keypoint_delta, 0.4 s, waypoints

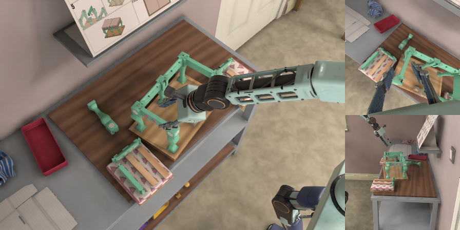R -5 924 560, -48 83 26, -1 -31 95, 58. Base. Camera 1966, 2 85 52, 100 -2 0

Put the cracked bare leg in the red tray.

R602510542443459527504485521 B500500500
